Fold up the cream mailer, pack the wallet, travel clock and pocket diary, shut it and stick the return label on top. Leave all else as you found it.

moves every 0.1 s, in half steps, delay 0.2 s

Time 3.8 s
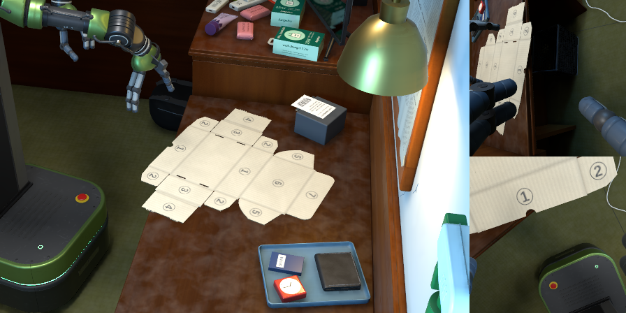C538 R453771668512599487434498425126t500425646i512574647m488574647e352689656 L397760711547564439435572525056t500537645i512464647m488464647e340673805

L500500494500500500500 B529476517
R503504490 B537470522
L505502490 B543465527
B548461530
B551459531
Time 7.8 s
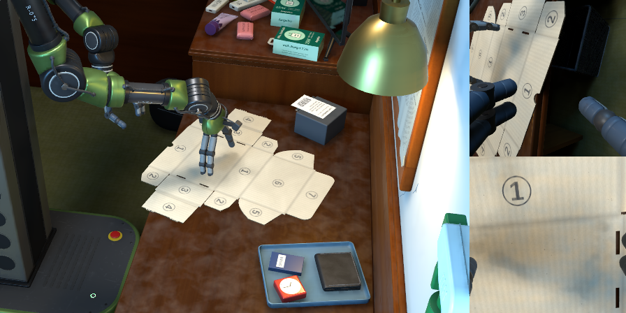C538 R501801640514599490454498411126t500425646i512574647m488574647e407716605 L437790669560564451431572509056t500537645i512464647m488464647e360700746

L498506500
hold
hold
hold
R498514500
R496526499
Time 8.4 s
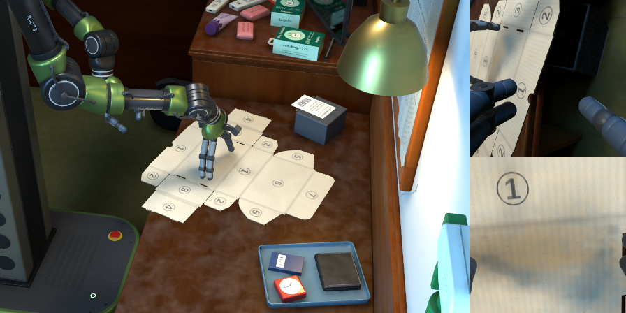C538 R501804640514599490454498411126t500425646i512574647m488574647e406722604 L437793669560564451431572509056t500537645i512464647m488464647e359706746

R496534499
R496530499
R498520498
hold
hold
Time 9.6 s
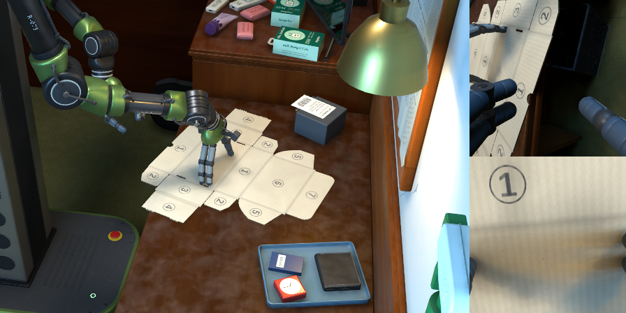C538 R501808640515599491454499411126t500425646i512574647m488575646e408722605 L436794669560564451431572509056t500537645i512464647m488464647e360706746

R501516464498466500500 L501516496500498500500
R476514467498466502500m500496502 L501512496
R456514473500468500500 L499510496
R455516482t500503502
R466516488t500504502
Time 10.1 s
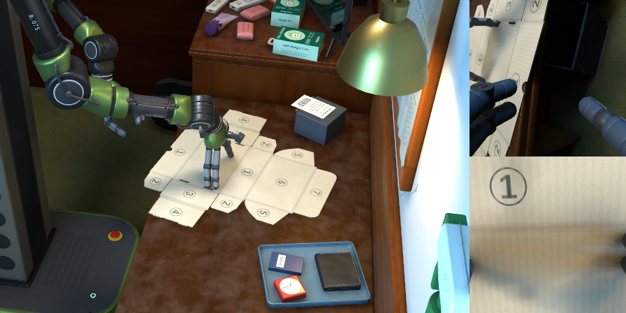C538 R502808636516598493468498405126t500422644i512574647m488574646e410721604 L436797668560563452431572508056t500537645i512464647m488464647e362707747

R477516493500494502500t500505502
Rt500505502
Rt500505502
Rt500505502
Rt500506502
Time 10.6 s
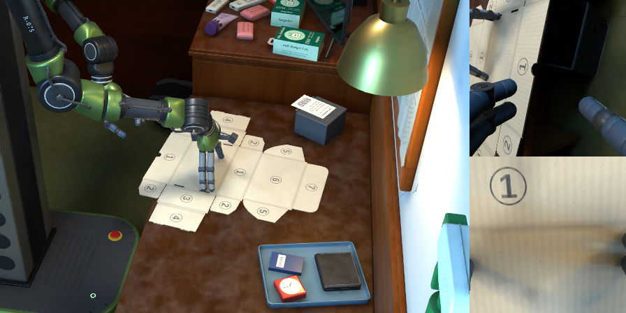C538 R498808634517598494477498403126t500423645i512574647m488574647e406723602 L436798668561563452431572508056t500537645i512464647m488464647e363707747

Rm500497501
hold
Rt500506503 L502500498
Rt500507503
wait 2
R491518495t500507503m500496502
R487520494500498502500t500508503
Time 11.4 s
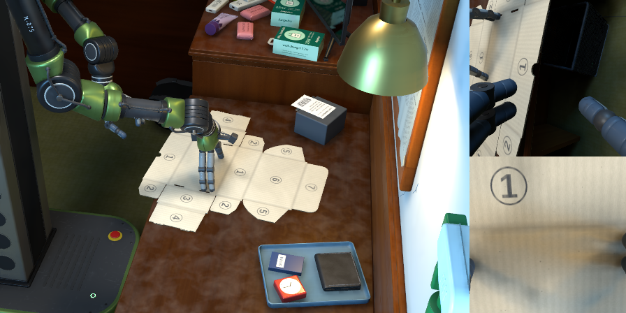C538 R498808634517598495477499403126t500424645i512574647m488575646e406723602 L436798668561563452431572508056t500537645i512464647m488464647e363707747

R465520492500492502500
R440520490498484502500m500495502
R409520486498476502500
R391520484499472504500t500507503
R391520486499472504500m500494502
R406520488499476504500
R434520492498482502500t500507503 L500500500
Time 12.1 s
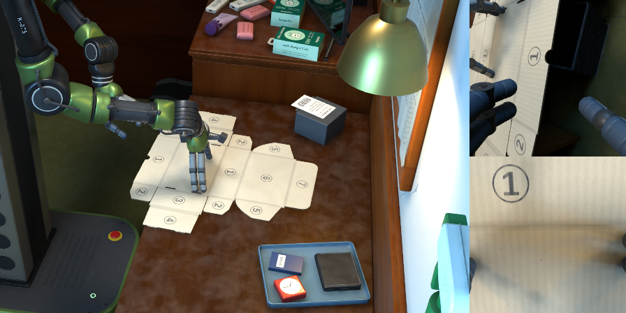C538 R489808633518598497487499401126t500425645i512574647m488575646e397724600 L436798668560563452431572508056t500537645i512464647m488464647e363707747

hold
R475520495m500494503
Rm500493503
hold
hold
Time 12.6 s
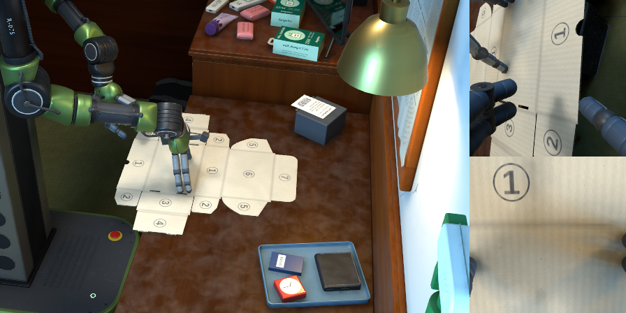C538 R479808632519598499498499400126t500425646i512574647m488575646e388725598 L436798668561563452431572508056t500537645i512464647m488464647e363707747

R485524496 L499524494499498496500t500508500i500491500m500491500
R485526496 L499546492499494494500t500517500i500483500m500483500
Rm500492503 L507562491499492490500t500523500i500476500m500476500
L517558494496492488500t500524500i500474500m500474500
L528542496494496487500t500520500i500481500m500481500
L538522497492498487500i500486499m500486499
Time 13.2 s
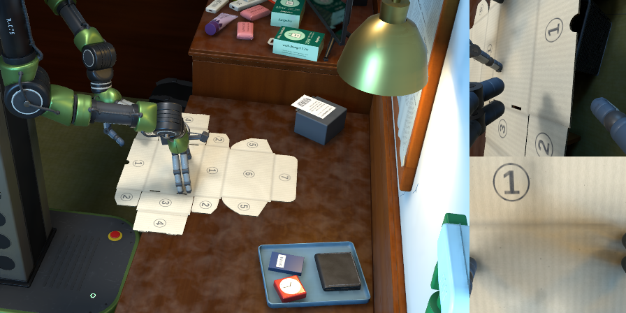C538 R478808632519598499498499400126t500425646i512574647m488575646e388724599 L437803667563562453433574506087t500552646i512449647m488449647e368709748

L542498499492500487500t500508499
L544474498492502487500t500504500
Rm500491504 L532436498492508487500
L522404499492512487500
L530390498493514489500
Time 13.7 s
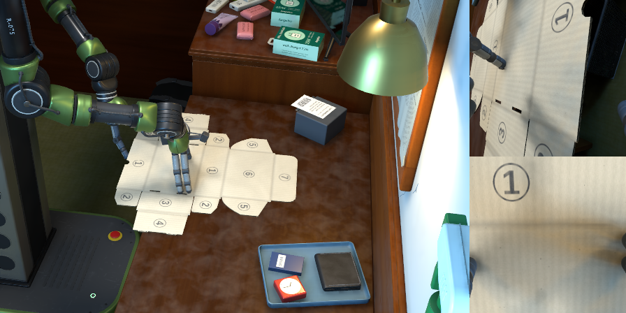C538 R478808632519598499498499400126t500425646i512574647m488575646e388725599 L442808667569554452439579502126t500574645i512427646m488427646e366711741

L552394493495516493500
Rm500490503 L581412485497516494500
L606434478498514496500t500494502
L622470474500512498500t500490504
L623504472502510500500t500489505
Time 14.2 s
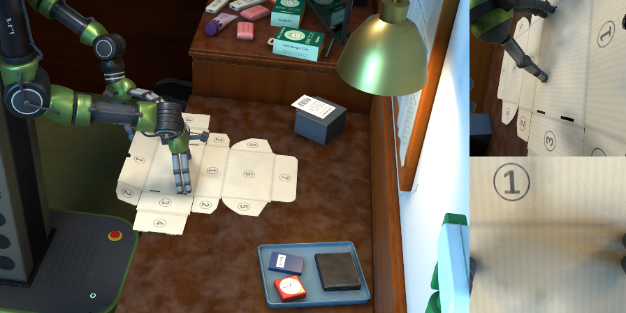C538 R478808632519598499497499400126t500425646i512574647m488575647e388725599 L449791667568548444444583503126t500582643i512426646m488426646e354709730

Rt500507502 L601530473502510502500t500490504
Rm500490504 L578540478503510506500
R485526496 L552530483501512510500t500491504
L535510491502514512500
Rm500489504 L517486510500516514500
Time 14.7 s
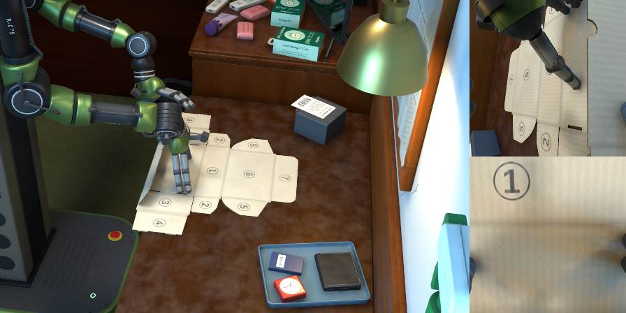C538 R479808632519598499497499400126t500425645i512574647m488575646e388724599 L469788662561550439442581509126t500576645i512426646m488426646e367718718

L498470533500520514500
Rm500489504 L465470557502520516500t500492503
R485526496499498504500t500507503 L437486575502520516500t500495502
L439516587504520516500t500498501
Rt500507504m500489504 L462542592504518516500t500501500
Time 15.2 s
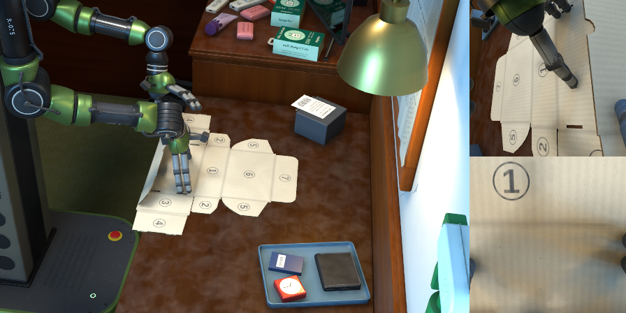C538 R479808632519598498497499400126t500424645i512574647m488574646e388725599 L470786665547557433434573517126t500571647i512426646m488426646e373720712

L502540576504514514500t500502499
L541524551504508512500t500505498
Rm500489504 L574506514504504512500t500505498
Rt500508503 L596496481503500510500
L595494451501500510500t500502499
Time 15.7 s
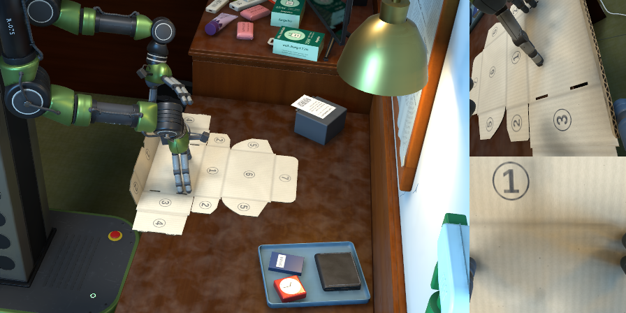C538 R479808632519598499497499400126t500424646i512574647m488574646e388725599 L464790680534562429430567525126t500570648i512426646m488426646e376721704

Rt500508502 L578496429499502510500
L545500413497502510500
L514502403498498512500
L488506407498492514500
L473510417500486516500
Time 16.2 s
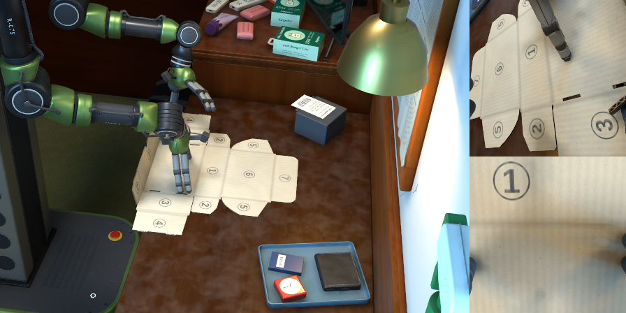C538 R479808632518598499497499400126t500425645i512574647m488575646e388725599 L480790672528565429425561526126t500577645i512426646m488426646e394724708

Rm500488504 L462516438500486518500t500498501
L454520460500488518500t500498501
L463516479
Rm500488505 L477510491t500499500
Rt500508504 L490504497498498502500
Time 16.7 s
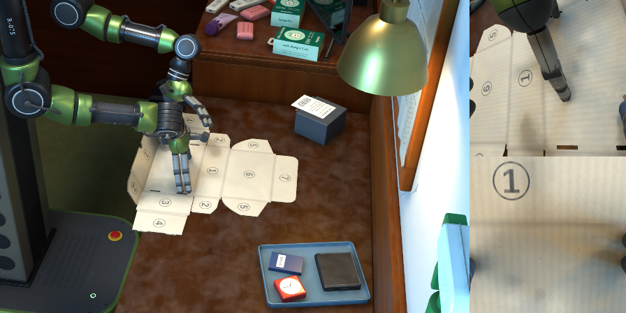C538 R479808632518598498497499400126t500425645i512574647m488575646e388725599 L476792658526568431418553521126t500575646i512426646m488426646e394724709

Rm500487505
Lt500501499
Lt500502499
Rt500509502i500496500m500489502 L502498504500498502500
R485524496t500513500i500488500m500486500 L511480523503492506500
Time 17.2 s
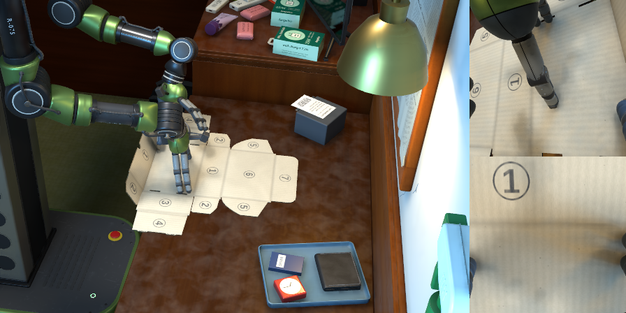C538 R479808632518598498497499400126t500425646i512574647m488574647e388725599 L473793657525568431416550519126t500573646i512426646m488426646e393724710

R485520496m500487500 L524460541503482510500t500502499
R485502496t500515501i500489499m500485501 L526442541506472515500t500502500
R487484494t500518503i500486501m500482503 L522436527509464519500
R491470479500498500500t500518503i500486501m500494503 L514440512511460523500
R499458462501494496500t500516501i500487500m500496502 L506448503511458523500
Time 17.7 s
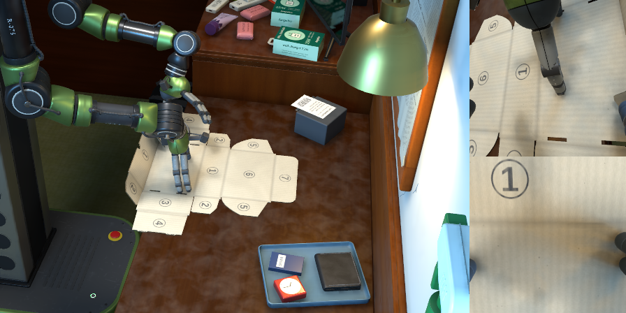C538 R478808632518598499498499400123t500428643i512565646m488571644e388725598 L476789661527570434412546513126t500575645i512426646m488426646e393724709

R505460445506486485500t500512500i500488500 L504468497511456525500t500499500
R508468434511476476500t500512500i500488500 L501488490509454525500
R509480430514468470500t500512500i500495500 L497504478511454525500
R511488428518462465500t500505500i500495500 L491514465511454525500
R511490428519458461500t500505500i500496500 L484518454511454525500
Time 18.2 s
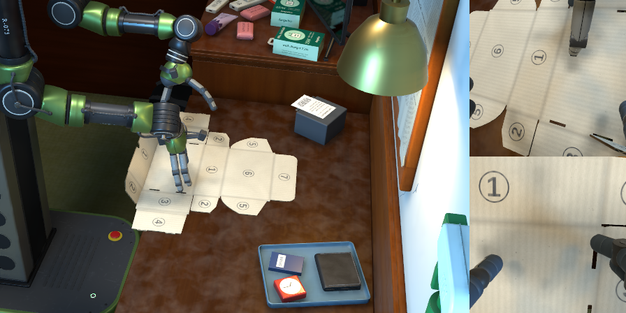C538 R478802625523597503504502400086t500452645i512544647m488564647e383725598 L478780663532580449406532490126t500575645i512426646m488426646e392724709

R509492430519456461500t500507499i500494499m500493501 L479520446509454525500
R511492430519456459500t500521496i500485498m500481502 L474520441509454525500
R511492430519456459500t500501500i500499500m500494500 L472520437509454525500
R513492428521458459500i500503501m500491499 L472522439511454525500
R513494428521458461500m500492499 L472524441509456525500
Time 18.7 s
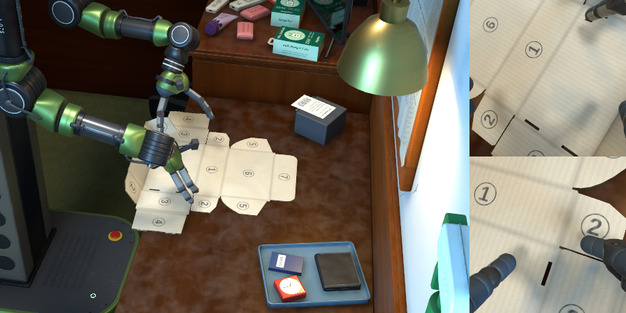C538 R481800611542588524533510406063t500466644i512535646m488557648e383724599 L476784654532588465409518462126t500575645i512426646m488426646e394724710

R515492427521458461500m500490499 L473532445509456525500
R513492430519458461500m500489500 L471540447509456525500
R511492442516464468500t500510499i500492499m500494500 L469552448509456525500
R506492457511472474500t500499500i500501500m500497500 L469558448509458523500
R503494475506482485500i500502500m500497500 L473562459508466517500
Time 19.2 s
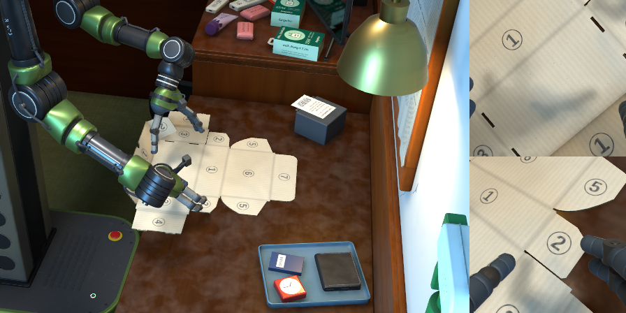C538 R484799598553569549561509421062t500462645i512537647m488543647e397724593 L471789643524595481423507437126t500575645i512426646m488426646e398724710

R501496490503492492500 L478560471506476513500
L486560484503486508500
L489558491501490506500
L494542497
hold
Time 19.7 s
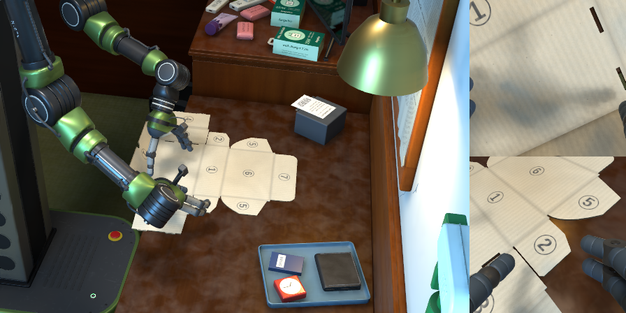C538 R485798592553560559571506430060t500461645i512538646m488539647e404722587 L466800636516598490437503422126t500575645i512426646m488426646e402725706

hold
hold
hold
hold
hold
hold
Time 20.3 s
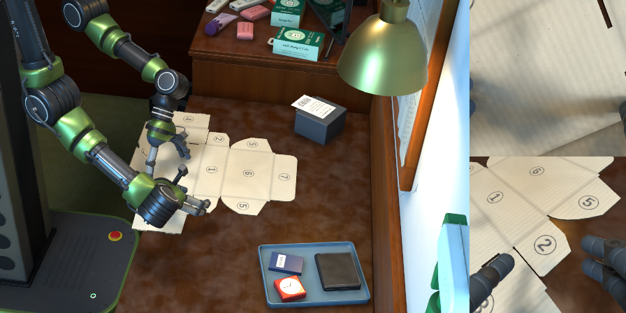C538 R485798592554560559571506430060t500461645i512538646m488538647e404722587 L465807635514599491439502420126t500575645i512426646m488426646e404724705

R498500502 L499500504
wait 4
R498504500502500502500 L499510504
R498508502502500504500 L495522507500500498500
R500512502505500505500 L495528507499500492500
R499516504507498507500 L495526505498500484500
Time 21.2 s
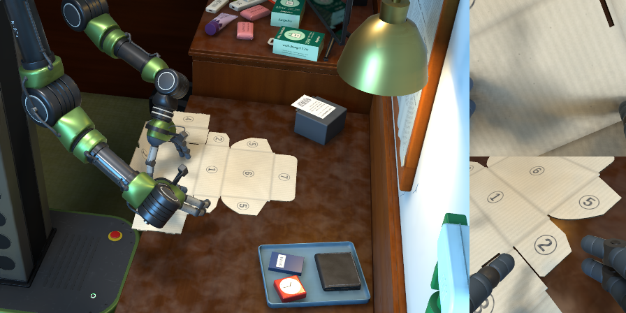C538 R485798592553560559571506430060t500461645i512538646m488538647e404722587 L465807635514599491439502420126t500575645i512426646m488426646e404724706

R501520504507498507500 L493524505497500474500
R501524504507498507500 L491524505497500464500
R500522502507500507500 L491524505496500456500
R498518502507500507500 L491522505498500454500t500498501m500501501
R500512500 L493522505499500458500
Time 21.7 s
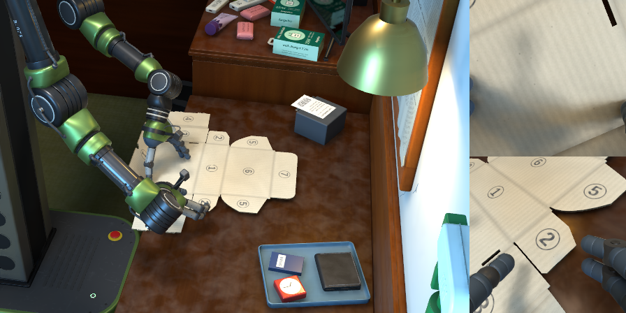C538 R485801593551560562571512431060t500461645i512538646m488538647e410720584 L465808636525596488440506420126t500576645i512426646m488425646e400724709

R501510504505500505500 L497524504500498466500
R505504524502496504500 L499524506501498478500t500498501
R506500548500490502500 Lm500503502
R509500567500486502500
R508498576500484500500 L504524503t500498502
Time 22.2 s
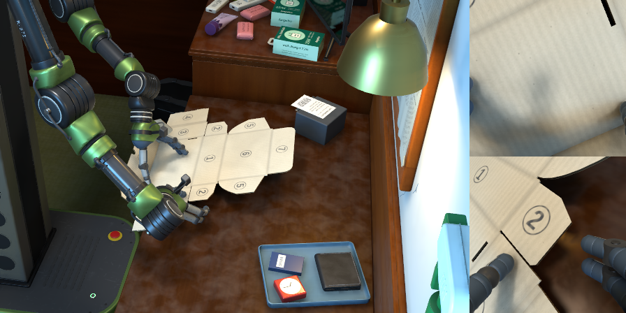C538 R484804594548559565571517432061t500460645i512538646m488538647e414719581 L463807636548587484443517420126t500576645i512426646m488425646e392724716

R510498575500484498500 Lt500497502
R510500573500484498500
R509502567498484498500 Lm500503501
R508504559498484498500 L504524503504498499500
R504506544497488494500i500498500 L506524503505500509500m500504502
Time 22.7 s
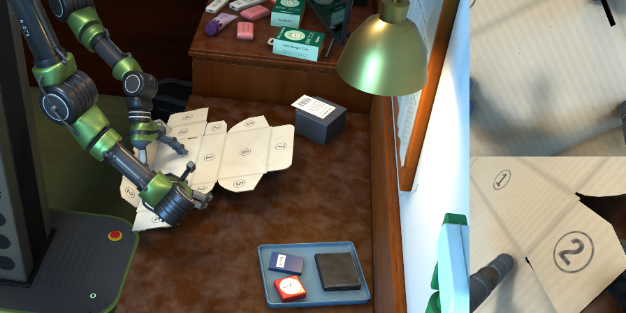C538 R485803608542559569577517439061t500460645i512539646m488538647e415719586 L463807636549586484443518420126t500576646i512426646m488425647e392724717

R501506524499492490500 L508526503509500521500m500505502
R497508510498494482500i500498500 L510526503510498533500
R494510503497496476500 L510528503511500541500
R492512501497496474500 L510528503510500543500m500506502
R492510503497496476500i500494500 L509528505508500543500t500498500
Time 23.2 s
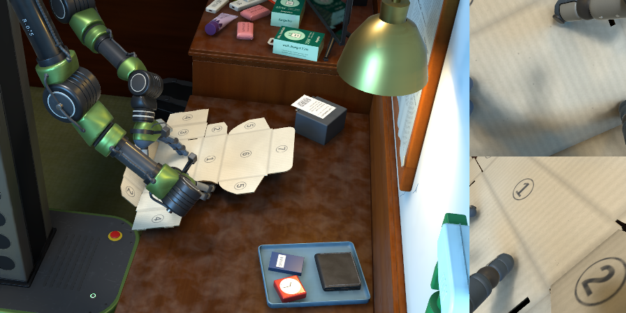C538 R486804616539559571582513445062t500460645i512540646m488538647e416719588 L464807636543589485442514420126t500575646i512426646m488424646e394724714

R492508503497496480500 L507528507505500538500
R494504503498498484500i500491500 L505528507502500530500m500508504
R492500501500496482500i500490500 L503528508499502520500m500509503
R488496502501496478500i500489500 Lm500509504
R480492503502494471500i500488499 Lm500510504
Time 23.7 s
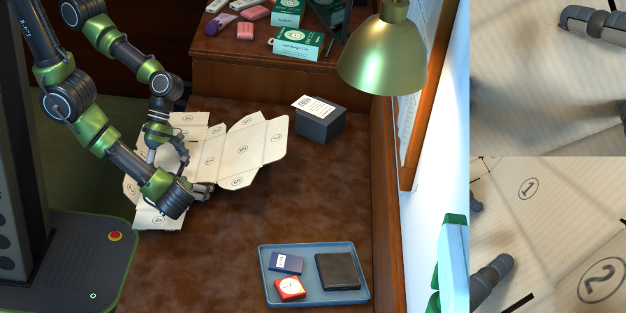C538 R485806616545553572585500447063t500461645i512544647m488538647e414720589 L465808635518598493440506420126t500575645i512426646m488423645e403724706

R472492504504492467500i500487499 L499526508t500498501
R464492505502492469500i500486499 Lm500510504
R462492505500494472500 Lm500511504
R470498504495496474500i500486498
R480502505488498473500i500486498 Lm500511504
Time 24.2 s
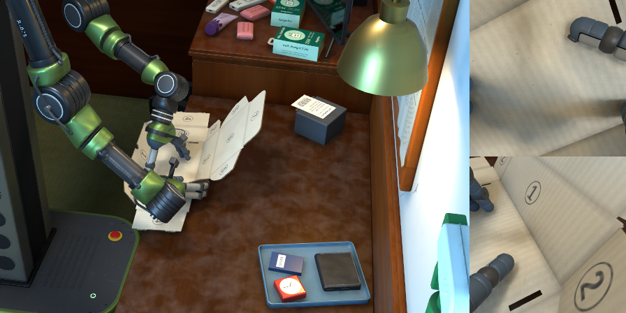C538 R483805616550544574585488449063t500461645i512542647m488538647e409721589 L465808635514599494440504420126t500576645i512426646m488424646e405724704

R490508503486500474500
R496512501487500477500 Lt500496502
R498516500492500485500
R498516500
R496516501 Lm500512504
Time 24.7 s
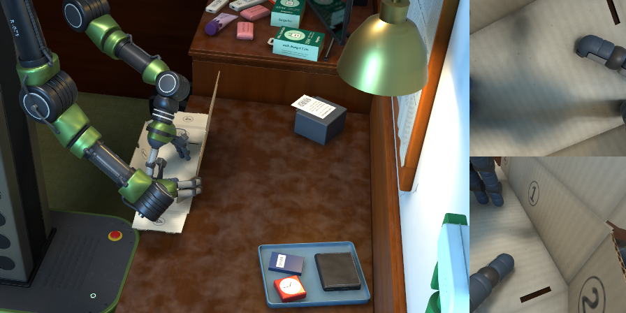C538 R479805616557538573582470452060t500461645i512537646m488538647e402723592 L465808636513599492440502420126t500576645i512426646m488425646e405724704

R498516500i500491499 Lt500495502m500512505
Rt500499501
Lt500495503
Ri500492499 Lm500513505
Rt500498501
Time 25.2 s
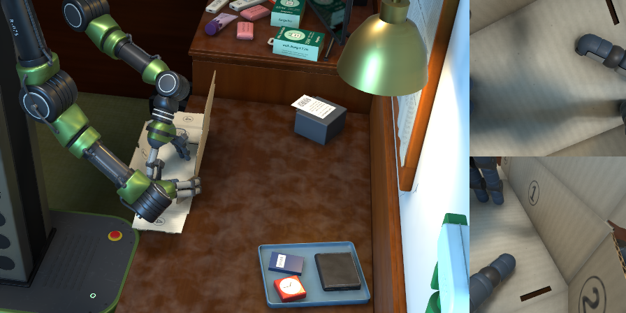C538 R479806616557536573582468452058t500462645i512537646m488538647e402723592 L465808635513599492440502420126t500576645i512426646m488425646e405724704

L495518507498502500500t500495502
Rt500497501 L490484513493510495500m500513504
Ri500492500 L485446522488520487500
Ri500493500 L484418532486524482500
Rt500496501 L489404540485520478500t500500499m500500499
